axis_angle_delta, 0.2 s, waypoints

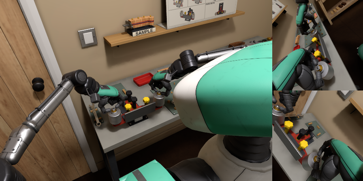R 472 -89 131, 1 1 -100, 94 35 2, 10, tips 18 29 106, 18 65 108, 7 43 74, -10 41 66, -21 39 59. L 479 134 133, 0 0 -100, -15 99 0, 10, tips 18 -29 106, 18 -64 108, 6 -43 74, -10 -40 66, -21 -39 60. Base. Camera -24 263 627, 71 -34 -62, -46 -88 -5

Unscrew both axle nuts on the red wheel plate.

right position: 0.0 0.0 0.1; rotation: 0.01 0.02 -1.00 26.0; gripper: 0.7; thumb: 0.0 0.3 0.0; index: 0.0 -0.4 0.0; middle: 0.0 0.0 0.0; ring: 0.0 0.0 0.0; little: 0.0 0.0 0.0
left position: 0.0 -0.1 0.0; rotation: -0.01 -0.02 -1.00 27.0; gripper: 0.7; thumb: 0.0 -0.3 0.0; index: 0.0 0.3 0.0; middle: 0.0 0.0 -0.1; ring: 0.0 0.0 0.0; little: 0.0 0.0 0.0
base: 0.0 0.0 0.0
